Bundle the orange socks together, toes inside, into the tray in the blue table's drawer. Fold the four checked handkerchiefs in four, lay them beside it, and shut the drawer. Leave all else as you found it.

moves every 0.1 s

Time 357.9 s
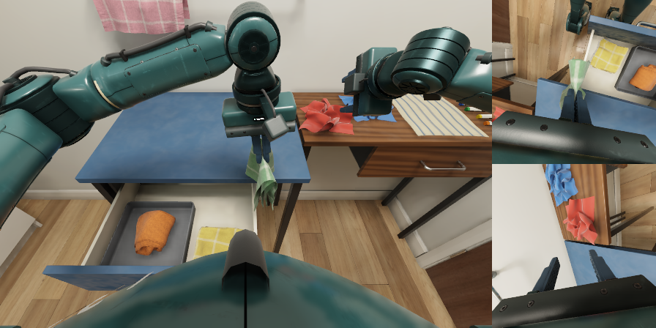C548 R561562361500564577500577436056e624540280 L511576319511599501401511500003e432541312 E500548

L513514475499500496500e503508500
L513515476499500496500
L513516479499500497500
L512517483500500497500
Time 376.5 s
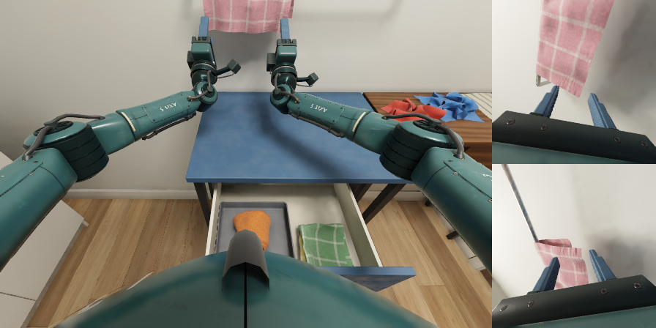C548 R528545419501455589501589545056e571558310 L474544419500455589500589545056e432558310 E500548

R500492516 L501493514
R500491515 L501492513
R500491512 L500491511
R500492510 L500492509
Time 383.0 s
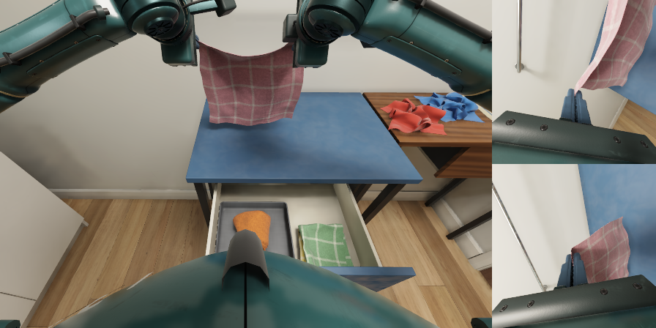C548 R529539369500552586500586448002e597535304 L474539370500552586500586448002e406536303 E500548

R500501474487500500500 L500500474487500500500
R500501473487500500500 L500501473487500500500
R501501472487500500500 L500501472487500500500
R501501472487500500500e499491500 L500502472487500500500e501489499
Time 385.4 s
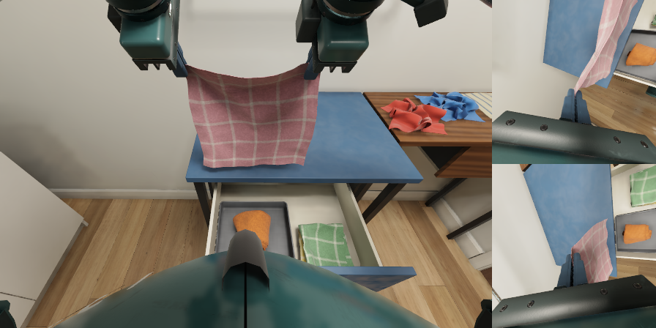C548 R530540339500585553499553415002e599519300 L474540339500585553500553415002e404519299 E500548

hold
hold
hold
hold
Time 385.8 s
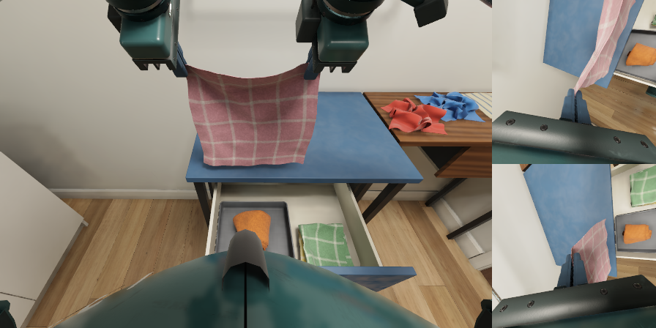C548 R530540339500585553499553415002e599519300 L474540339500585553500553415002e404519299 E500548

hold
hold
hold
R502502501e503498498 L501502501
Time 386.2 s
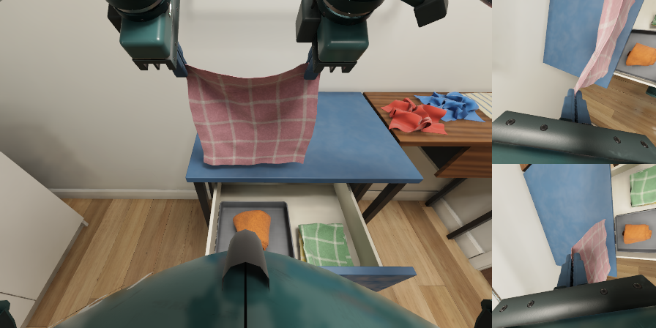C548 R530540339500585553499553415002e599519300 L474540340500585553500553415002e404519299 E500548

R503505503e505496496 L501505502499500500500e500497499
R505508505499499500500e507496494 L502508504e499495498
R505511507498499500500e506501496 L502510507499500500500e500497499
R504514510e504506499 L502513511498500500500e501502501
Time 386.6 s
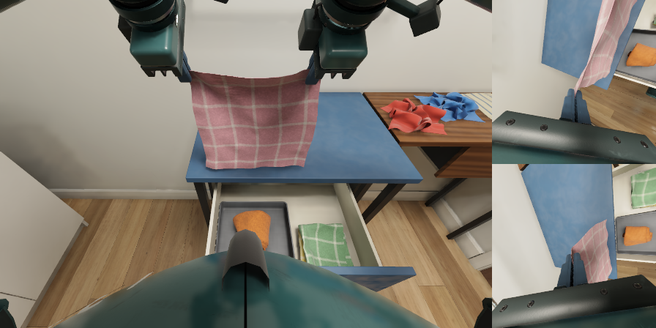C548 R532544342500586552500552414002e602519298 L474544342500585552500552415002e404519299 E500548

R502517513499500500500 L501516513
R500517515499500500500 L500517515499500500500
R500516516498500500500 L500517516499500500500
R500516517 L500516517499500500500
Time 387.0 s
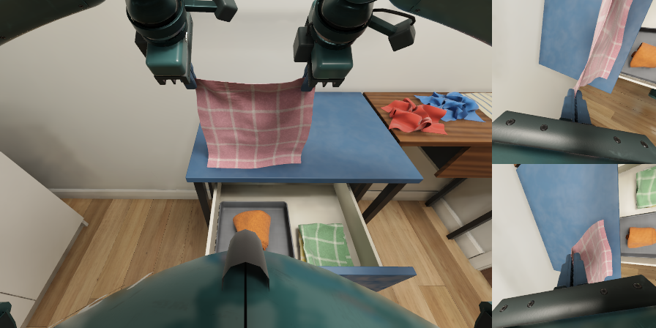C548 R532551348500587550500550413002e601522299 L475550348500586550500550414002e405522300 E500548

R500517516499500500500 L500516516498500500500
R499516516499500500500 L500516516
R499516516 L500516516499500500500
R500516516499500500500 L500516516
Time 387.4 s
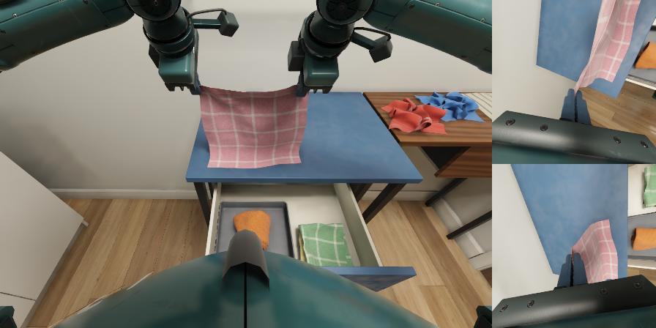C548 R532558355500587549500549413002e600526301 L475557355500587549500549413002e406525302 E500548

R500516516 L500516516499500500500
R500515516499500500500 L500516516
R500516516 L500516517499500500500
R500516516499500500500 L501515517499500500500
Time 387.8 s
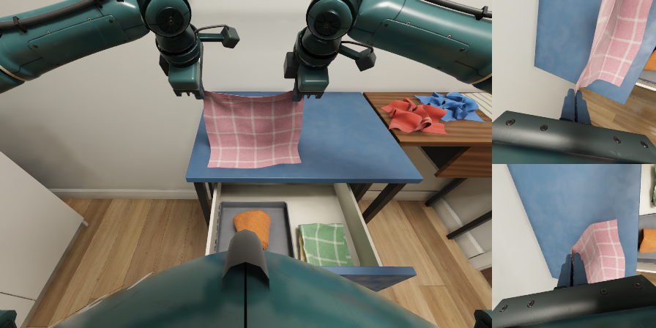C548 R532564361500588547500547412002e598530303 L475564362500588547500547412002e408529303 E500548

R500515517499500500500 L500515517498500500500
R500515517498500500500 L500515517
R500514517 L500515517
R500514517499500500500 L500514517499500500500
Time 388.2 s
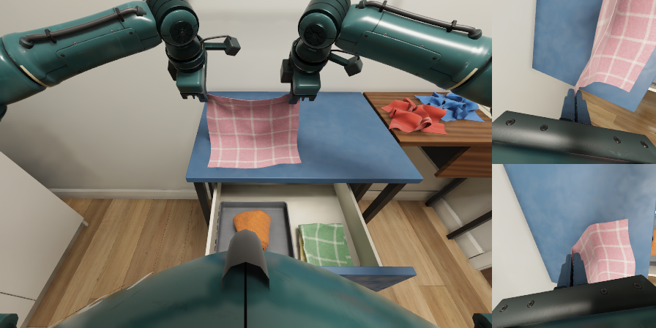C548 R532570369500589545500545411002e595533305 L475570369500589546500546411002e411532305 E500548

R500515518499500500500 L500515518498500500500
R500515518498500500500 L501515518
R500514517 L500514517499500500500
R500512515499500500500 L500512515499500500500
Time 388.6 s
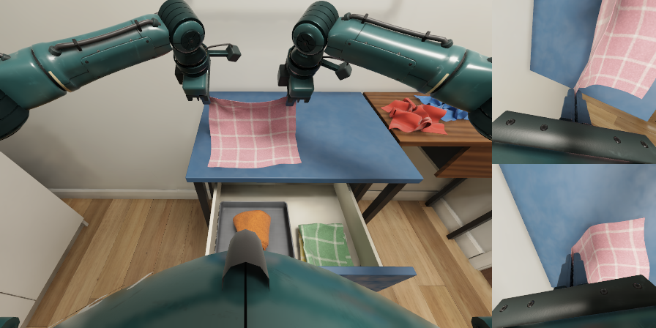C548 R532577376500590543500543410002e592536307 L475576376500590543499543410002e415535307 E500548

R499510513499500500500 L500510513499500500500
R500507510 L500507510499500500500
R500505506 L500504506
R500502503 L500502503
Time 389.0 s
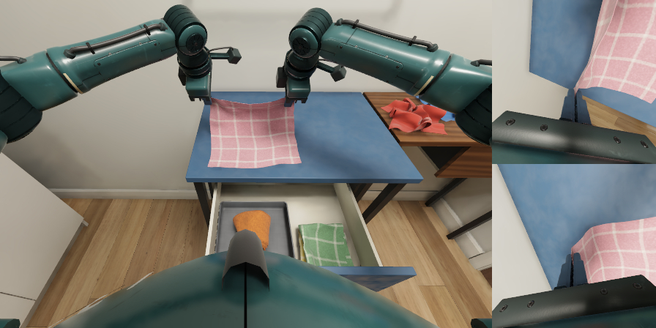C548 R532579380500590543500543410002e589537308 L475579380500591542499542409002e418536308 E500548

hold
hold
R500500500
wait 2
R501501499 L501501498
R501503498 L501502496
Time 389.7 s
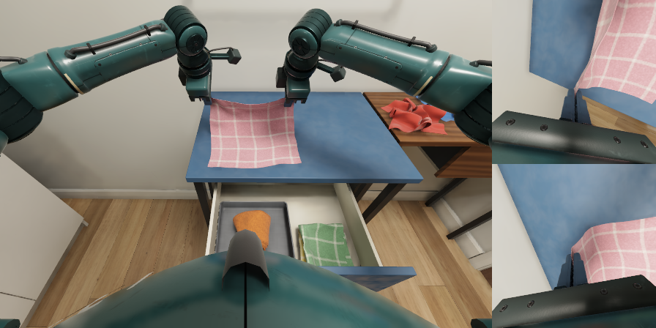C548 R532580380500590543500543410002e589537308 L475579380500590543499543410002e418537308 E500548

R502505497 L501505492
R502506495 L501506489500500499500
R503508493 L502508486501500499500
R503509490501500500500 L503508485
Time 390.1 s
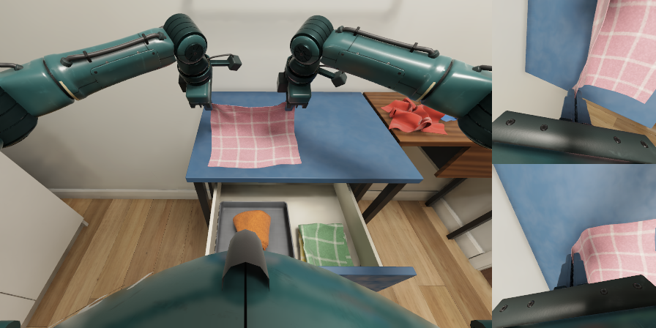C548 R533582378500590543500543410002e591539307 L475582375501590543500543410002e415538307 E500548

R503510488502500500500 L503509483501500500500
R503509486503500500500 L503509483502500500500
R502508485503500500500 L502509483503500500500
R502508484503500500500 L502509483503500500500
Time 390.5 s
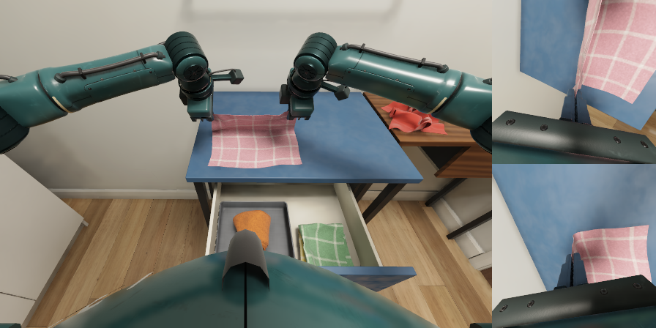C548 R534586372500589546500546411002e596541304 L476585368501589546500546411002e411540306 E500548

R502509484502500500500 L502509483502500500500
R502510485502500500500 L502510484502500500500
R502510484503500500500 L502511484502500500500
R501510484503500500500 L502511483503500500500
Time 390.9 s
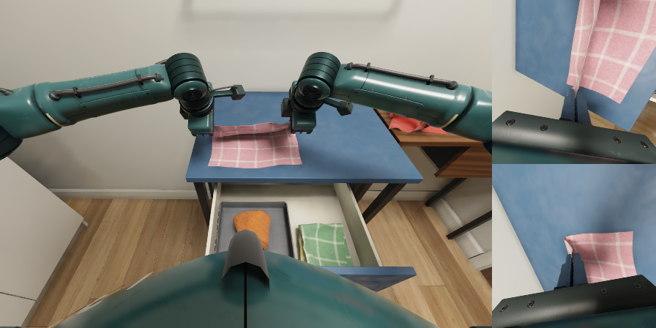C548 R535590365500587550500550413002e600543302 L477589362501587550500550413002e408543304 E500548

R501510485502500500500 L501511484503500500500
R501511485502500500500 L500511485502500500500
R501512486503500500500 L500512486502500500500
R501512486503500500500 L501513486503500500500
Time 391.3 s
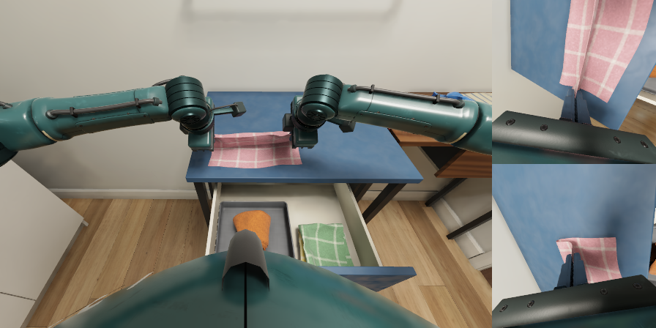C548 R535594359500585553500553415002e603546299 L478594355501585553500553415002e406546302 E500548

R500510489503500500500 L501512487503500500500
R501509491503500500500 L501510490503500500500
R500508493 L500508493
R500505495501500500500 L500505496501500500500
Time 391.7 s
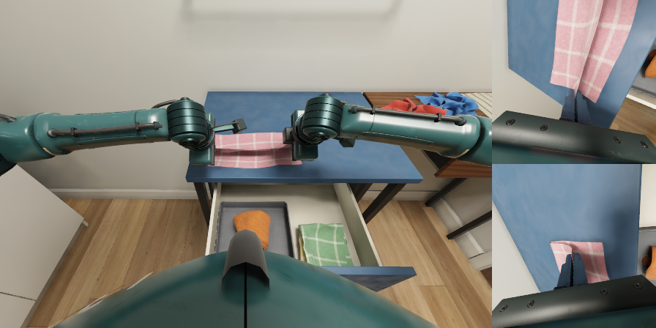C548 R535598355500583556500556417002e605549298 L478598351501583557500557417002e405549301 E500548

R500503498501500500500 L500502498
L500501499
hold
hold
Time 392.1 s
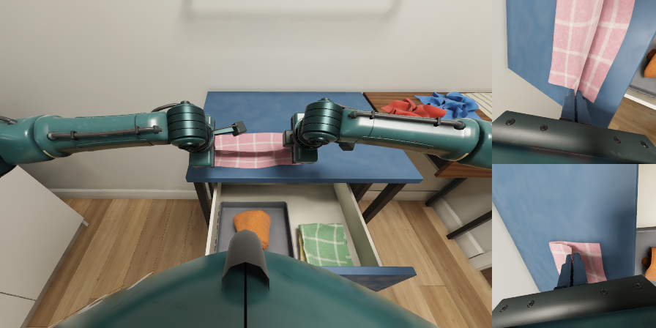C548 R535599354500582557500557418002e606549297 L478599350501582557500557418002e405549301 E500548

R500500498 L500501499
R501500496 L500501497
R501501493 L499502495501500501500
R501502492 L499502494
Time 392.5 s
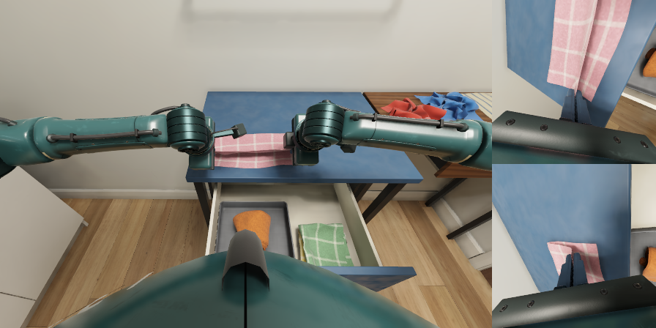C548 R536599352500582557500557418002e606549297 L478599349500582557499557418002e405549301 E500548

R500502492 L499502494
R500501494 L500501496
L500501498
hold
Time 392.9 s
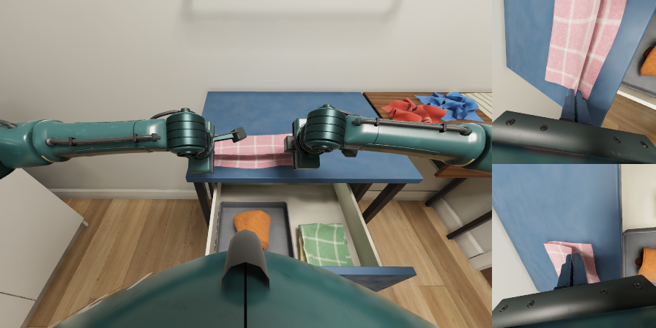C548 R536600350500582557500557418002e607550296 L478600347500582558499558418002e404550301 E500548

hold
hold
R500500499500500500528 L500500498500500500528e501495501
R500499496 L500499497e501495501
R500499493 L500499494e500498500
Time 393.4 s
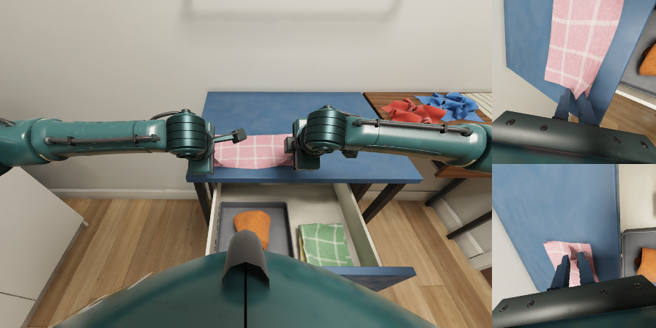C548 R536600349500582557500557418021e607550296 L478600346500582558499558418020e404549301 E500548

R500499492 L499499492499499500500e499501499
R500498489 L499498489
R500498487 L500497487
R500497487 L500497486499500500500
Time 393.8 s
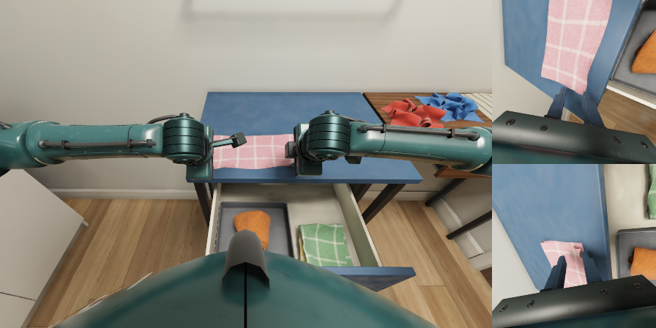C548 R535599344500582557500557418030e608550295 L478599341500582557500557418030e404549300 E500548

R500496487499501500500 L500496487
R500495489498500500500 L499495490499500500500
R500494492498499499500 L499493492499500500500
R499493494497498498500e501492502 L497492495499500500500
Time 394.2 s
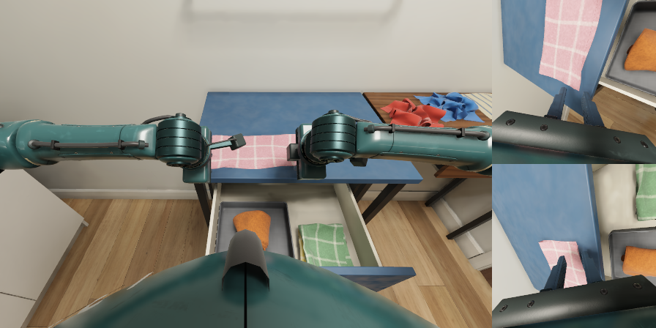C548 R535597340500583555501555417030e609549295 L477597337500583556500556417030e403549300 E500548

R499491494497497498500e500490502 L496491496499500500500
R499490495496495497500 L493489496
R499488495496493496500 L492488497499500500500
R499489497496493496500 L492489498
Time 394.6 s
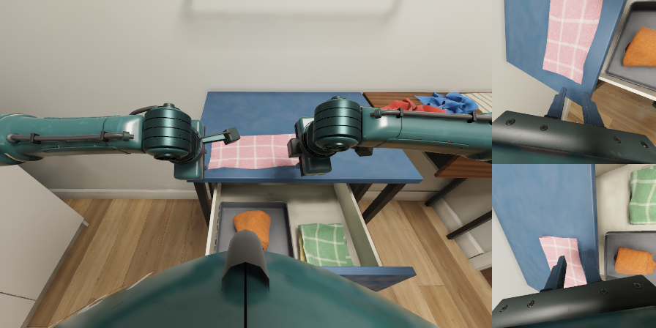C548 R535592338500586551510550414030e609545296 L474592336500584555500555416030e400546299 E500548

R499490498496494496500 L493491499
R499492499497496497500 L495492499
R499495500498497498500 L496495500
R500498500 L498497500
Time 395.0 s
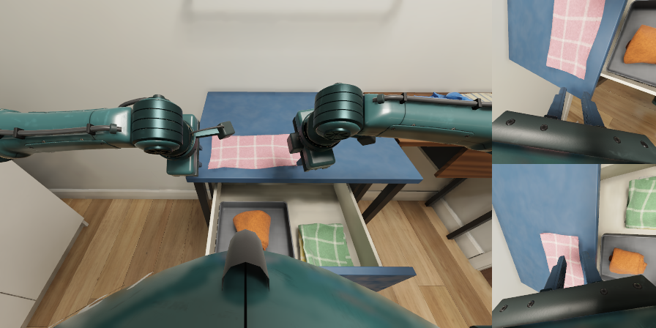C548 R535589338501588547517546413030e608542297 L472589336500584554500554416030e398544297 E500548

hold
hold
hold
R499500501499498499526 L498499500
R497499502498496498500 L496497500501500500500
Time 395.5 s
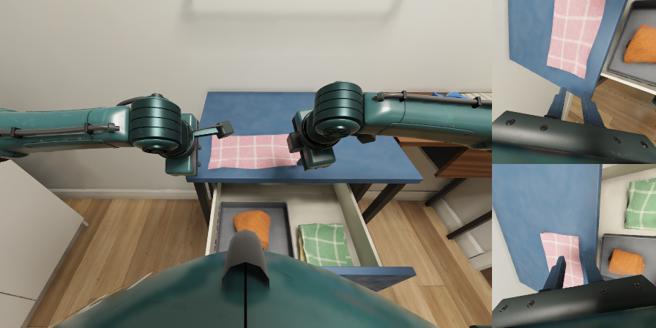C548 R534589338500589546519546413037e608542297 L472589336500584555500555416030e398544297 E500548

R495498503496493497500 L493495499502500500500
R493498504495490495500 L491493498503500500500
R491498505494487494500 L489491498503500500500
R490499506493485493500 L487489498503501500500
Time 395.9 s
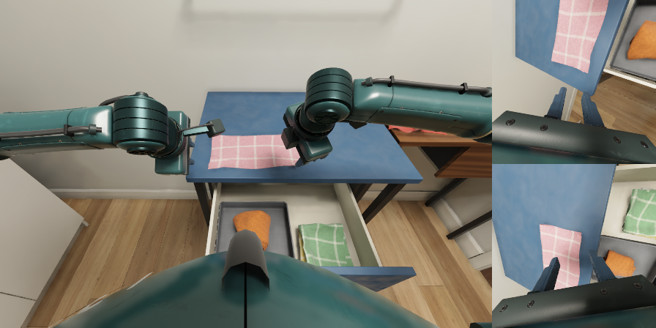C548 R531588340500592540535537414056e604540299 L468586335500582558500558418030e394543294 E500548

R489499507493485494500 L486489498504501500500
R489499507493484494500 L486490498504500500500
R489499507493484494500 L487491498503500500500
R489499507493484495500 L487492498503500500500
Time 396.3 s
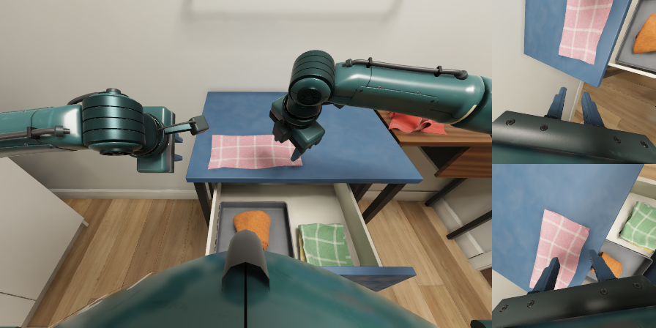C548 R527588343500595530557524421056e599538303 L462581334500579562499562421030e389541289 E500548

R489500507494483495500 L487493498503500500500
R489500508494483496500 L487493498503500500500
R489501508494483496500 L488493498503500500500
R489501508494483496500 L488494498
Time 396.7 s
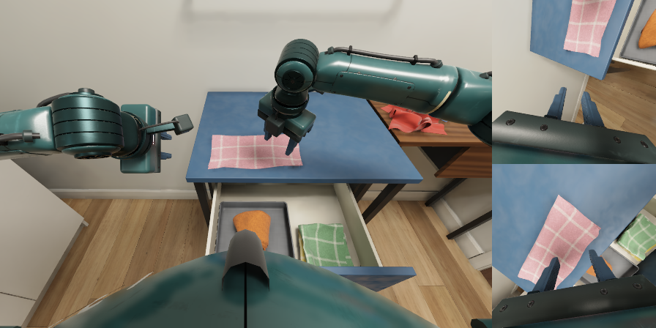C548 R522588346500598521576514436056e592538306 L457578333501576565499565424030e384541283 E500548

R489503508494483496500 L487495498502500500500
R489505509494483497500e483499508 L487495498502500500500
R488506508494482497500e483500507 L488495498503500500500
R488507508495482498500e484501506 L489495498
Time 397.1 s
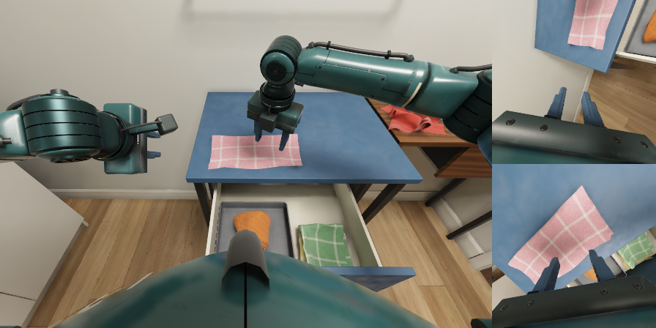C548 R517590350500599513590505457056e585537309 L452577332501574568499568426030e379540277 E500548

R489509509495482498500e482502506 L488496498502500500500
R489509510495483498500 L488496499502500500500
R488510509495483499500 L489497498502500500500
R488511509495483499500 L489497498
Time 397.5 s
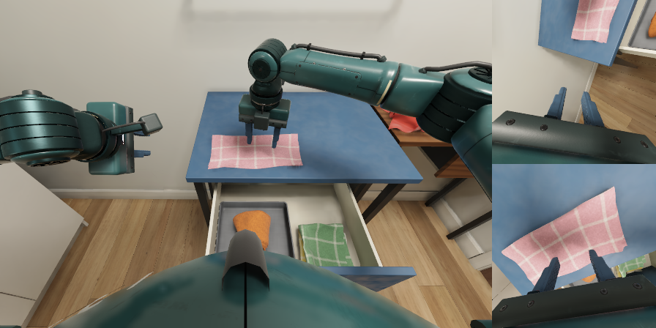C548 R513594354500600505598501480056e577539311 L447575331501572570500570428030e376539271 E500548

R490510509496484500500 L490498499501500501500
R491509507496486500500 L491499500
R494507505497490500500 L494499500501500500500
R496504504499494500500 L496499500
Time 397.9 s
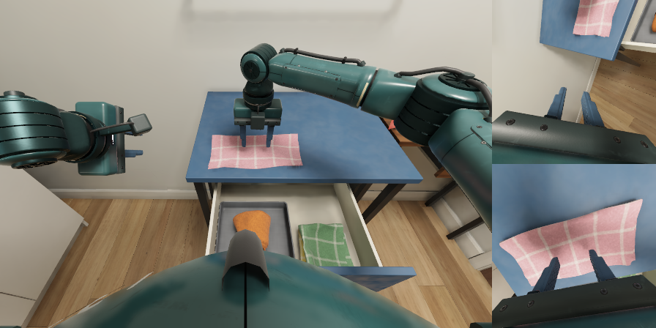C548 R509598356500600500600500498056e571541313 L444574331500571570499570429030e374539266 E500548

R498502502500497500500
hold
hold
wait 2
R500502501
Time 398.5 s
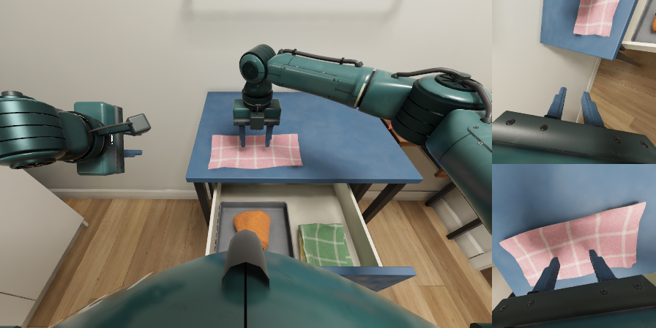C548 R509598357500600500600500500056e570541313 L444574331500571570499570429030e373539266 E500548

R500505501
R500508501
R500510500
R500509500
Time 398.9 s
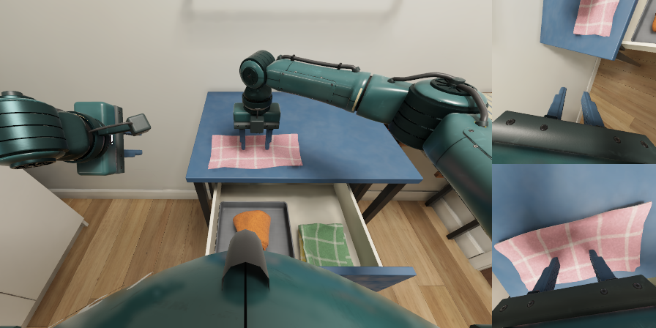C548 R509602357500600500600500499056e569543313 L444574331500571570499570429030e373539266 E500548

R500507501
R500503501
hold
hold
R500501500
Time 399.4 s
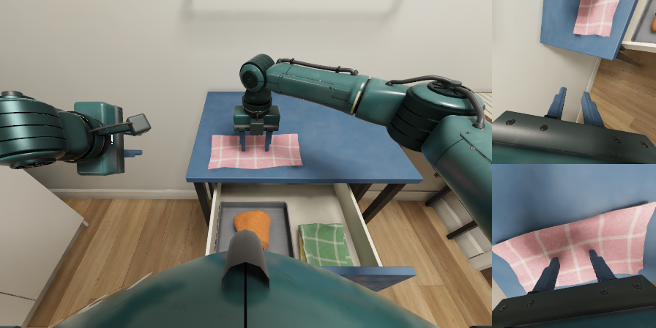C548 R509603357500600500600500500056e569544313 L444574331500571570499570429030e373539266 E500548

R500503500
R500505500
R500505500
R500505500
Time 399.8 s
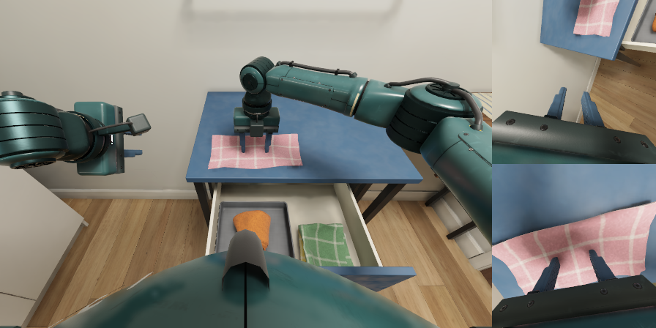C548 R509604357500600500600500499056e569545313 L444574331500571570499570429030e373539266 E500548

R500506500
hold
L499501501
hold
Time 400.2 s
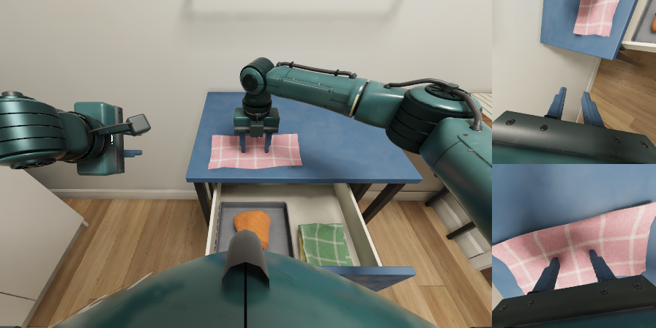C548 R509604357500600500600500499056e569545313 L443574331500571571499571429030e373539266 E500548

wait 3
R500505500
hold
hold
R500505500500500500490
hold
hold
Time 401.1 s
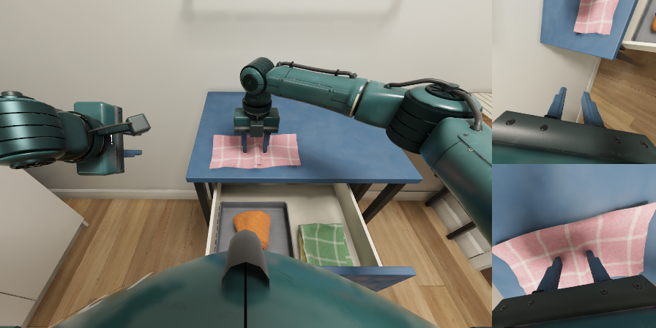C548 R509604357500600500600500499046e569545313 L443574331500571570499570429030e373539266 E500548

hold
hold
hold
R500506499
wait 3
R501506500499500500490
R501505500499500500490
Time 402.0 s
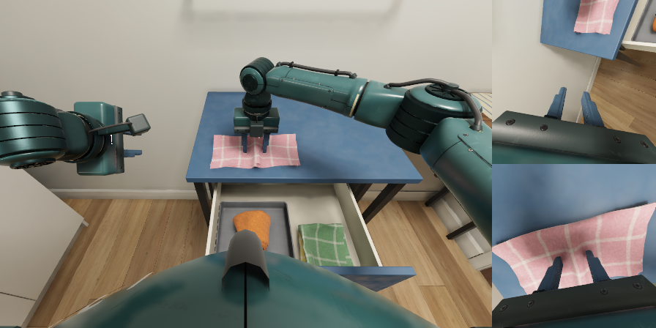C548 R509604358500600500600500499040e569545313 L443574331500571571499571429030e373539266 E500548

hold
R500506499
hold
R500505499
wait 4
R500506499499500500490
R500506499499500500490
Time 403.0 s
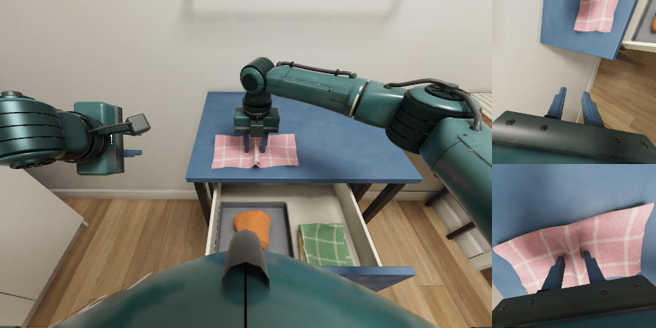C548 R509604358500600500600500499031e569545313 L443574331500571570499570429030e373539266 E500548

R500505499500500499490
R500505500500500499490
R501506500499500500490
R502506499499500500491
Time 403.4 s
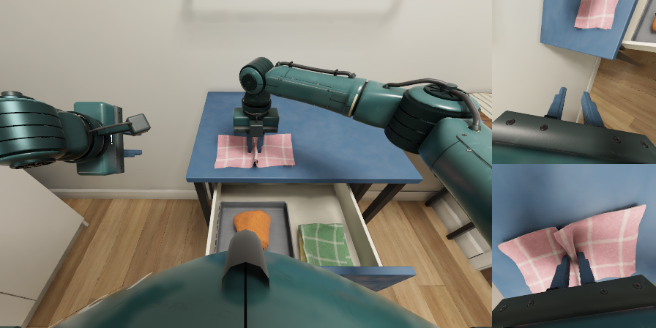C548 R509604358500600500600500499013e569545313 L443574331500571570499570429030e373539266 E500548

R502505499500500500492
R501506500500500499495
R501506500499500499495
hold
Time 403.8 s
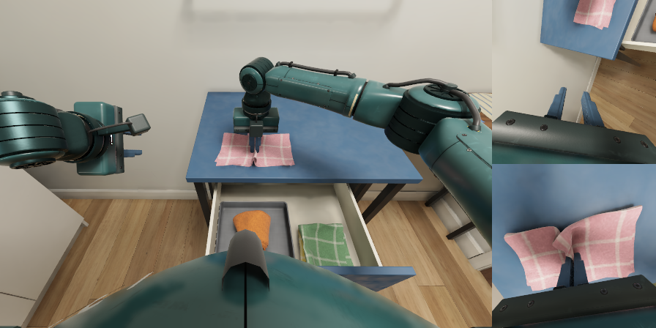C548 R509604358500600500600500500003e569545313 L443574331500571571499571429030e373539266 E500548

hold
R501505499
hold
R501506500
hold
hold
R501505500
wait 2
R501506500500500500500
hold
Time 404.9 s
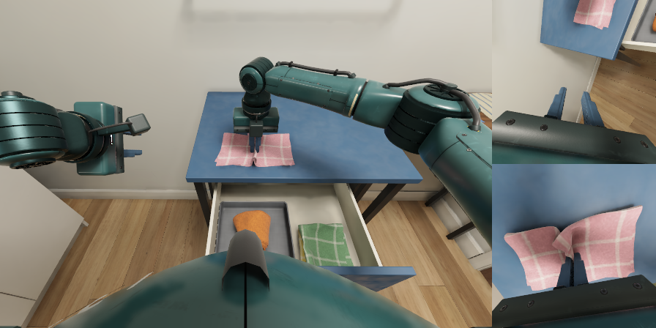C548 R509604358500600500600500500003e569545313 L443574331500571570499570429030e373539266 E500548

hold
R501505500
hold
hold
R501506500
hold
hold
hold
R501505499
hold
R501506500
hold
hold
R501505500
hold
hold
R501506500
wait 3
R501505500
hold
hold
R501506500
hold
hold
R501505500
hold
hold
R501506500
hold
hold
R501505500
hold
hold
R501500500
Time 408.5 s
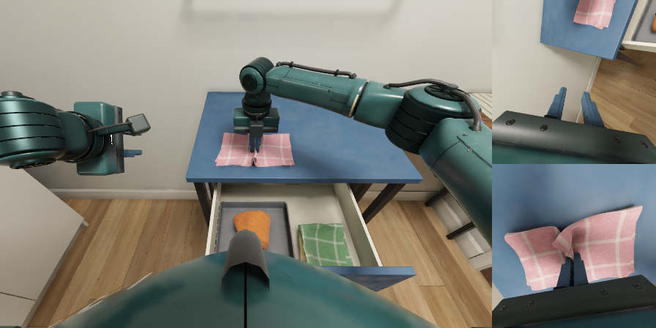C548 R509604357500600500600500500003e569545313 L443574331500571570499570429030e373539266 E500548

R501498500
R501493500
R501486500
R500480500
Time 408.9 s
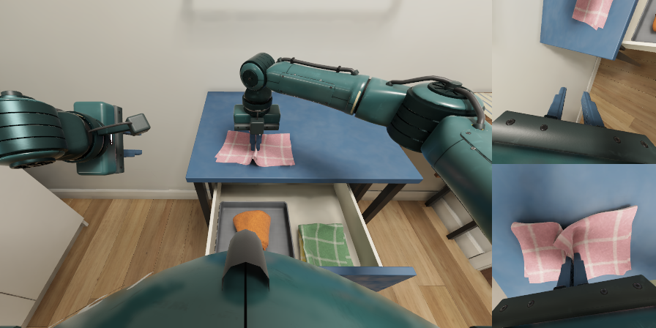C548 R509601357500600500600500500002e569544313 L443574331500571570499570429030e373539266 E500548

R500478500499501500500
R501476500
R501476500
R501476500
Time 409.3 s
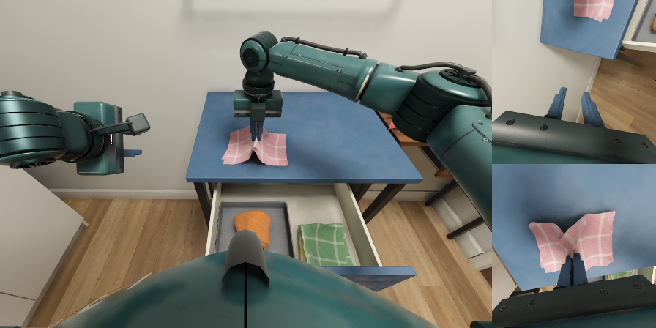C548 R509591357500600499600500499002e569539313 L443574331500571570499570429030e373539266 E500548

R501477500500500499500
R501476501
R502476501
R502476501e500485499
